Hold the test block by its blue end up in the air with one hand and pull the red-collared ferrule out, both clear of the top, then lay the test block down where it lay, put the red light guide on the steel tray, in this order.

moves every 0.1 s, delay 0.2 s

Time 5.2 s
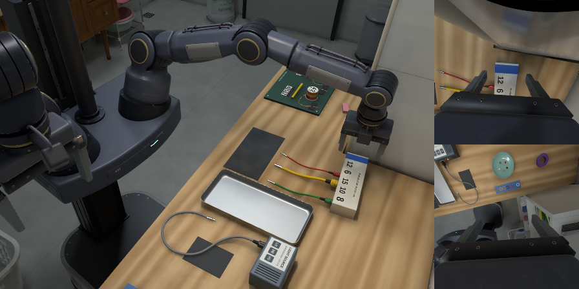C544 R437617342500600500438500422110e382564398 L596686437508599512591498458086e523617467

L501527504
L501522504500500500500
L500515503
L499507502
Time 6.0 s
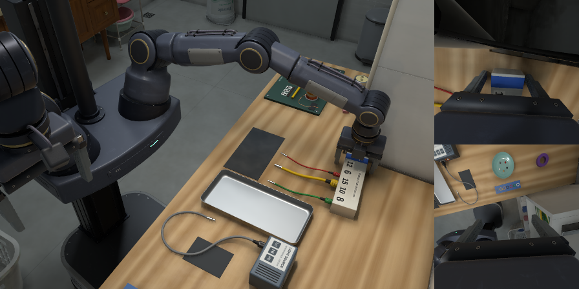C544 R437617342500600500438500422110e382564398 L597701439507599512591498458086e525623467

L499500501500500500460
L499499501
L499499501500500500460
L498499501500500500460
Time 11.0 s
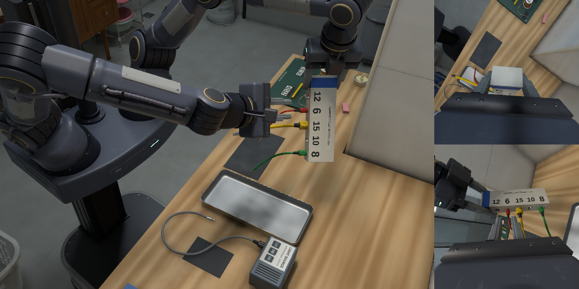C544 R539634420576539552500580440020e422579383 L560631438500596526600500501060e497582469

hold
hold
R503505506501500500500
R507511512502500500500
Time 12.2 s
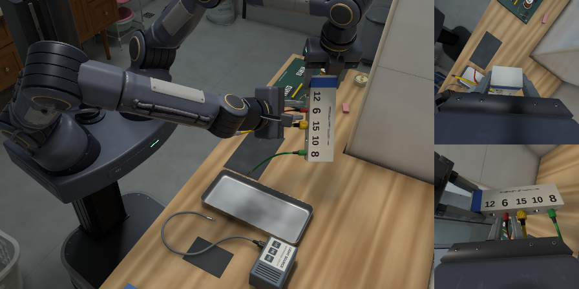C544 R549642429576537554500582443020e434587383 L560631438500596526600500501060e497582469

hold
R498499500500500499480
hold
hold
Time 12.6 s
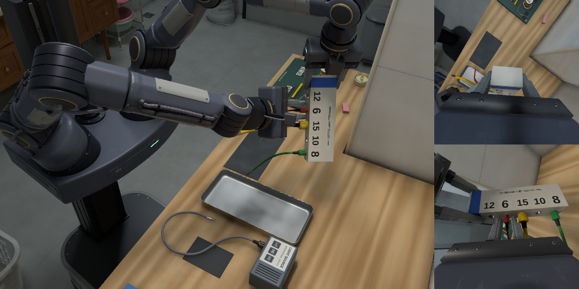C544 R550642430576537554500582443020e435587383 L560631438500596526600500501060e497582469

hold
hold
hold
hold
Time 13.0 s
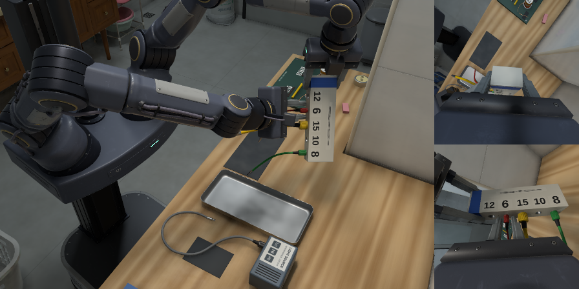C544 R550642430576536554501582443020e435588383 L560631438500596526600500501060e497582469

hold
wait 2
R494499500
R489499500
R483499500500500500500
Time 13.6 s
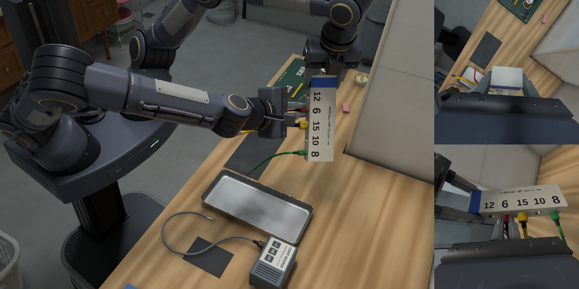C544 R550642430576536553501582443010e435588383 L560631438499596526600501500060e497582469

R478499501
R473499501
R470499500
R472499500
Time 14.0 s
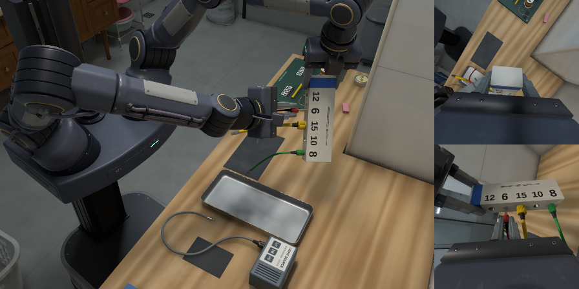C544 R543642430577536553500582443010e431587380 L560631438499596526600501500060e497582469

R476500500
R486500500
hold
R498499502
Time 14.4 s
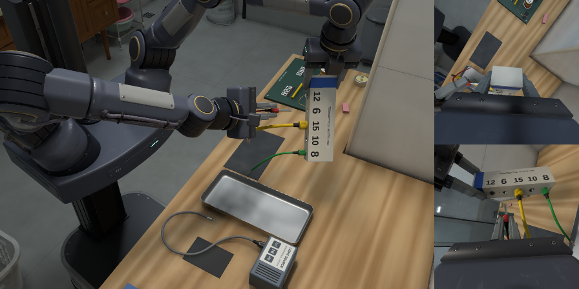C544 R532642429577536553500582443010e422586374 L560631438500596526600500501060e497582469

hold
hold
hold
hold
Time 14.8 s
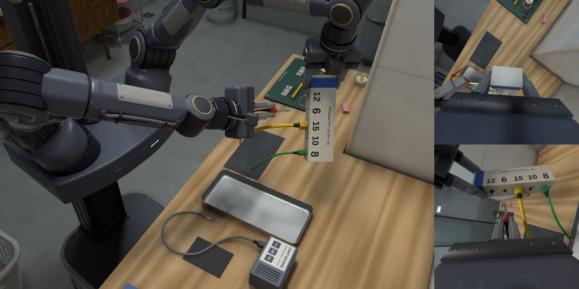C544 R532642430576536553500582443010e421585374 L560631438500596526600500501060e497582469

hold
hold
hold
hold
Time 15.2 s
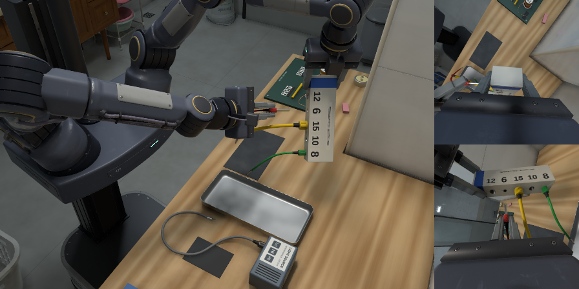C544 R532642430576536553500582443010e421585374 L560631438500596526600500501060e497582469

hold
hold
hold
hold
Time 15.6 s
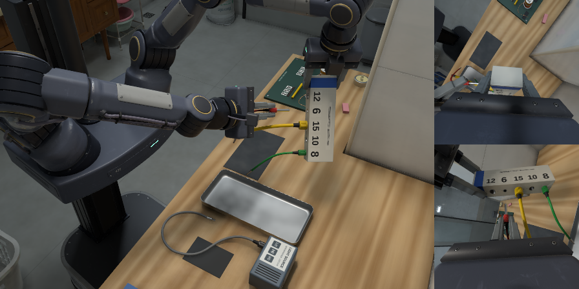C544 R532642430576536553500582443010e421585374 L560631438500596526600500501060e497582469

L510500499497504500500
R498500500 L522504497496507500500
R494502498 L529509493496509500500
R489503496498501502500 L531514488496512500500
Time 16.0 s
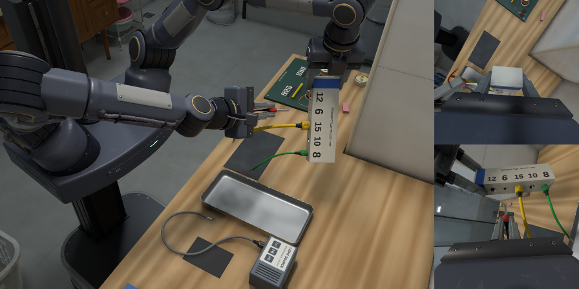C544 R532642430576536553500582443010e421585374 L563632437500597525600501496059e499583469

R488506493494502505500 L528523485495514500500
R491508493489503509500 L523531485495515500500
R492510491486505512500 L519537485495516501500
R493511488484506513500 L516539487495515501500
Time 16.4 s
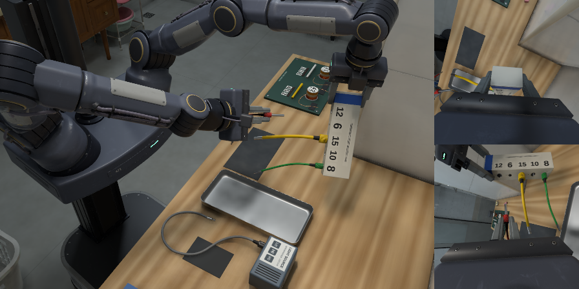C544 R528645427575544549495579438010e419582376 L577641431504598519597500478060e509596464

R493512486484506514500 L512537489495511501500
R494511485485506513500 L508533492496506500500
R494512485486506513500 L506528495498503500500
R495512486487506512500 L504522498
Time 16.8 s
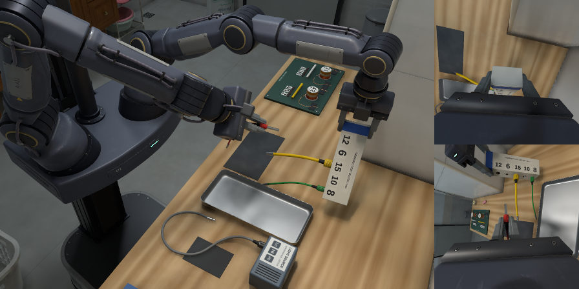C544 R526650422567567531475560424010e419569400 L584659426506599513591500460059e515607462

R496512486487506510500 L506518506
R496512486488505508500 L510516514
R498512487489505506500 L514523518
R499512487490505505500 L515527517
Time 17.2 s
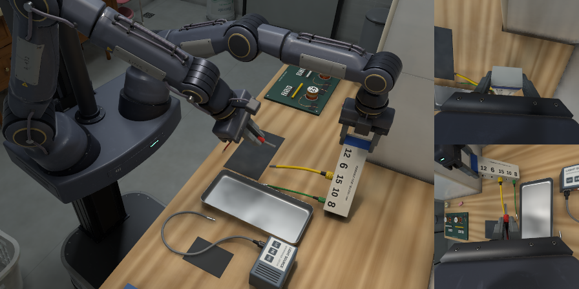C544 R524655416556582511460539417010e423567418 L587669427505599511591500458060e518612462

R499511487490505503500 L513532517
R500510487489505501500 L509530517
R500510488488505500500 L506530516
R500510488488505499500 L504530513
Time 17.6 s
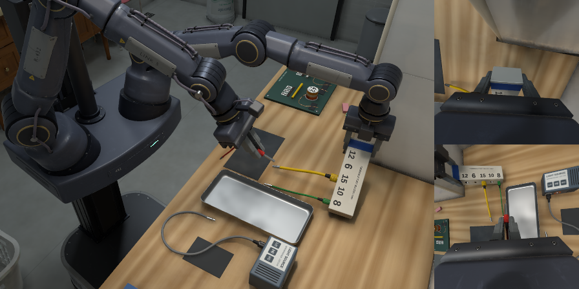C544 R524660410551586494451523416010e428569429 L594682434505599510591500458060e522618465

R501509489487505499500 L503530510503500499500
R501507492488504499500 L501527506502500499500
R501506494490504498500 L500520505
R500505495492503499500 L499517505504499498526
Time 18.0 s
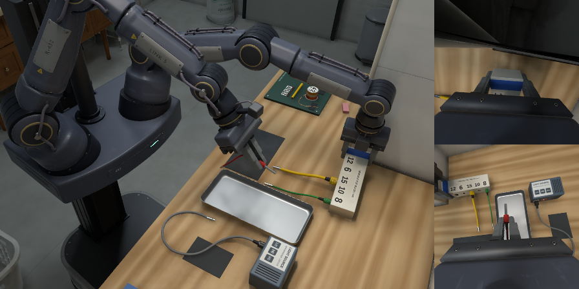C544 R525665405550582474446507416010e433573442 L597695439505599511591500458059e524621467

R500502497 L499509503
hold
hold
R498499501500500499500
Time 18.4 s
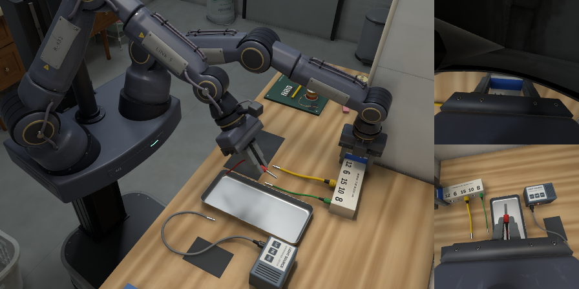C544 R526667403550579465443500418010e436578451 L597701440505599510591500458060e525624468

hold
hold
hold
hold
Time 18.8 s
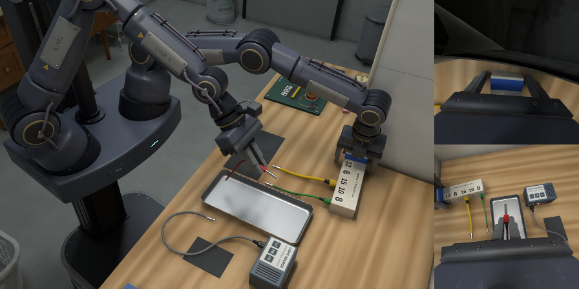C544 R525667403551579465443500418010e435578452 L597701440506599513591500459086e525624467

hold
hold
hold
hold
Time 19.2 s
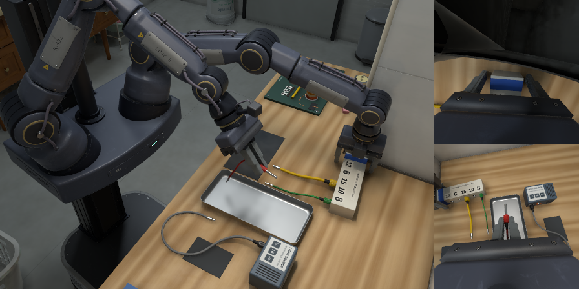C544 R525667403551579465443500418010e435578452 L597701440506599513591500458086e525624467

hold
R499501499 L498498499
R502510497 L498490499
R505521495 L497479498
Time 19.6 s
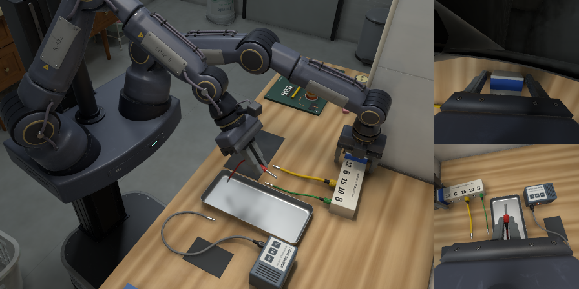C544 R525667403551579465443500418010e435578452 L597701440506599513591500458086e525624467

R508532493 L496470498
R510537491500500500500 L494465498
R512540490 L489462501
R513541490 L485461503
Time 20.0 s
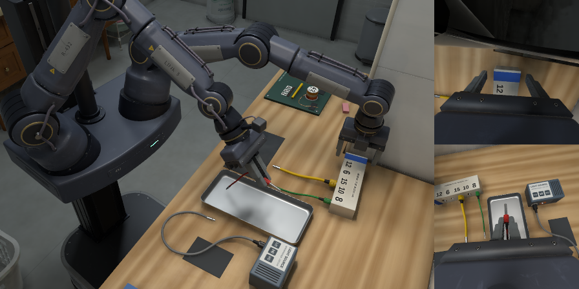C544 R529678401550579465443500418010e442582450 L596692439506599513591500458086e524620467

R512536491 L482466506
R510528491 L481474506
R508520493 L483480506
R506512495 L486487506
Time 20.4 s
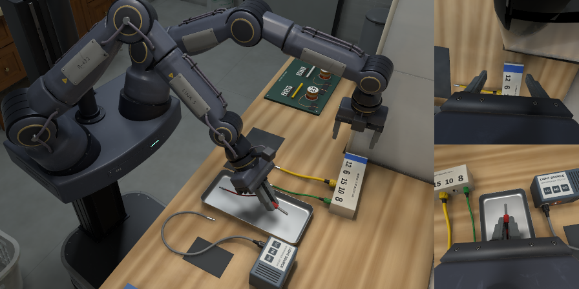C544 R535695397550579465443500418010e454594446 L590677441506599513591500458086e519606469

R503506498 L491493504
R500501499 L496497501
hold
hold
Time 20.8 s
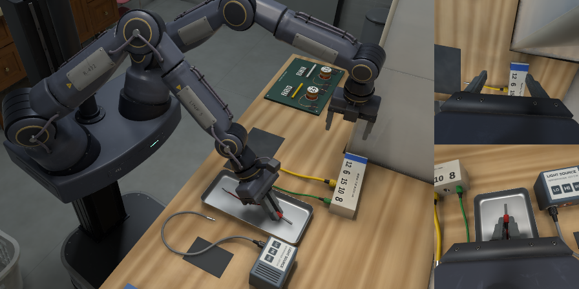C544 R537700395550579465443500418010e458599444 L586672443506599513591500459086e514597472

hold
hold
R499499500500500500526
hold
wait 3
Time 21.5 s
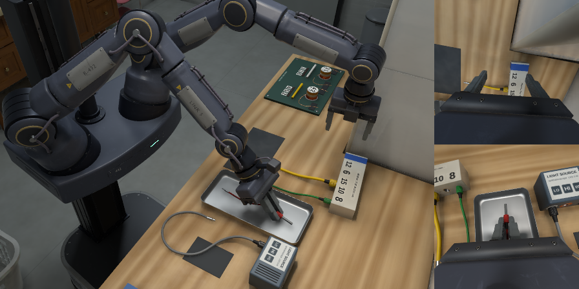C544 R537700395550579465443500418015e458599443 L586672443506599513591500459086e514597472

hold
R498493500
R497481500
R493469501500500500540
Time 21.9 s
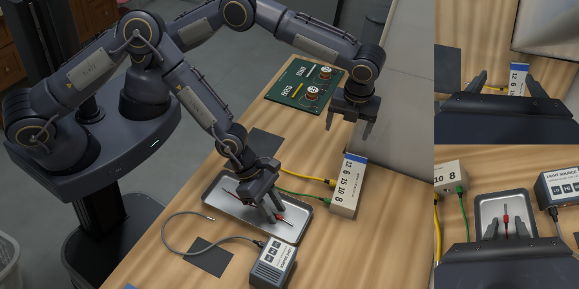C544 R537700395550579465443500418036e458599443 L586672443506599513591500459086e514597472

R488461502
R483458503
R477461504
R476465503
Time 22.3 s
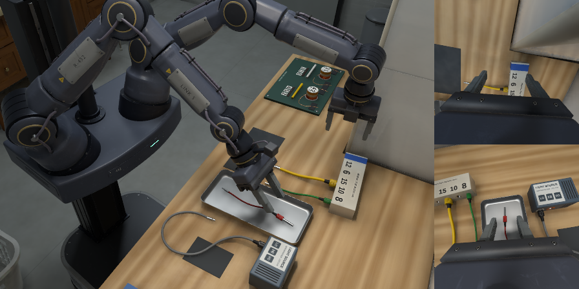C544 R534685395550579465443500418052e452591444 L586672443506599513591500459086e514597472

R478472504
R484483502
R492493501
hold
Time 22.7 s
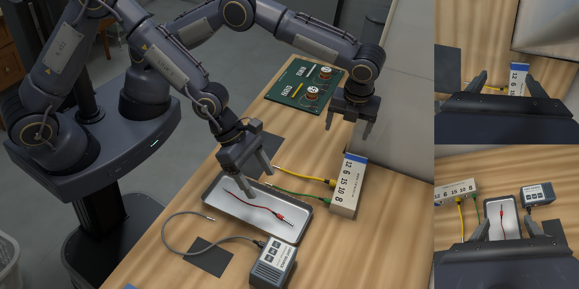C544 R525672397550579465443500418076e440579446 L586672443506599513591500459086e514597472

hold
hold
hold
hold
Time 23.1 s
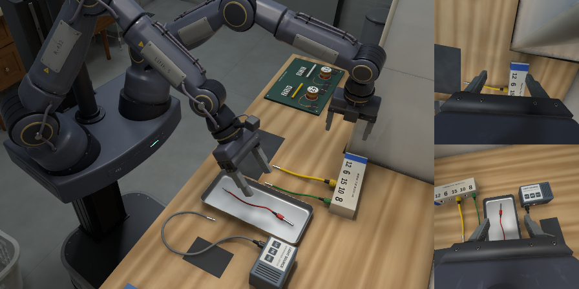C544 R524671397550579465443500418076e438578447 L586672443506599513591500459086e514597472

hold
hold
hold
hold
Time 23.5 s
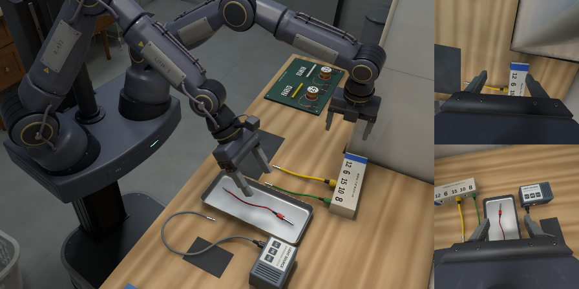C544 R524671397550579465443500418076e438578447 L586672443506599513591500459086e514597472

hold
hold
hold
hold
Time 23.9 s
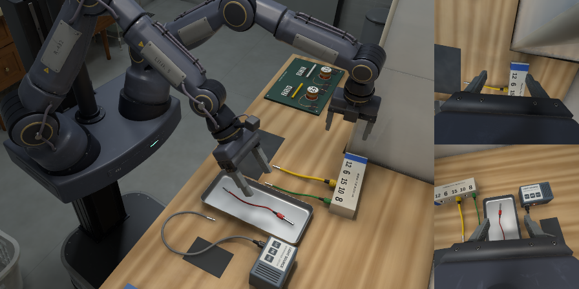C544 R524671397550579465443500418076e438578447 L586672443506599513591500459086e514597472

hold
hold
hold
hold
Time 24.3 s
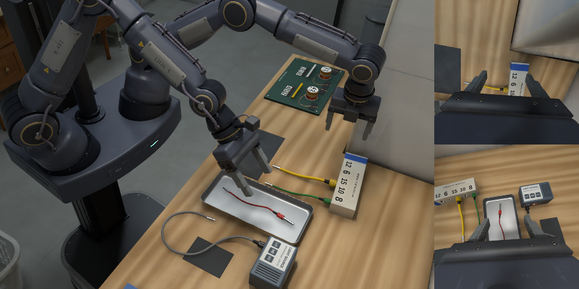C544 R524671397550579465443500418076e438578447 L586672443506599513591500459086e514597472

hold
hold
hold
hold
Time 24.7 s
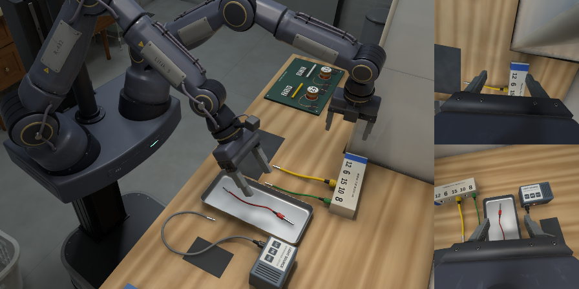C544 R524671397550579465443500418076e438578447 L586672443506599513591500459086e514597472

hold
hold
hold
hold
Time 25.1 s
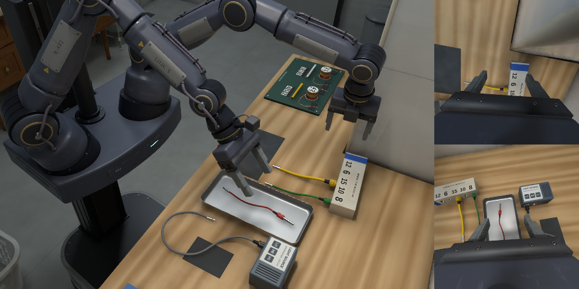C544 R524671397550579465443500418076e438578447 L586672443506599513591500459086e514597472

done
